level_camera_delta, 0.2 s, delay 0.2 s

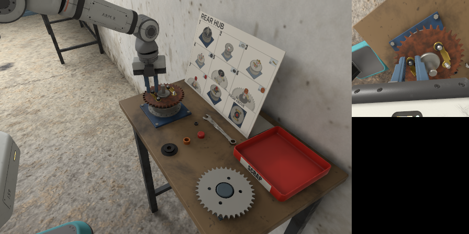R -108 508 761, 0 100 0, 100 0 6, 18. Base. Camera 605, -3 65 76, 100 4 0

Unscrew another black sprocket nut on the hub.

R504500499500612500500 B500500500
